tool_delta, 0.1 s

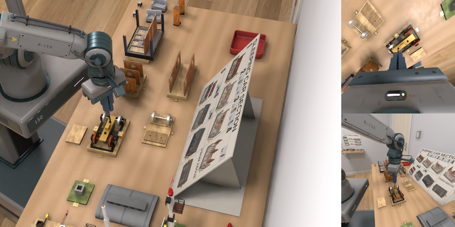R -190 1078 913, 0 100 0, -76 0 -65, 2. Camera 1190, -1 77 64, 100 1 0

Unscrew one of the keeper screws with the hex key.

R499500500500500558498
